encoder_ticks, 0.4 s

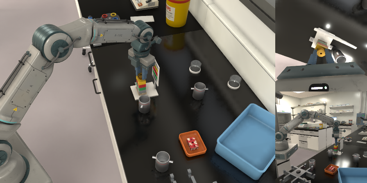R joints -6 47 -12 66 10 67 171, 700 -1 109, 1 1 -100, 5 -100 -1, 27. Torso joints 499. Camera 95 -659 937, 46 52 -72, 74 -67 -1
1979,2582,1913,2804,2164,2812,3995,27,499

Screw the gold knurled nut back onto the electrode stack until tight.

1907,2603,1770,2803,2283,2832,4011,0,500
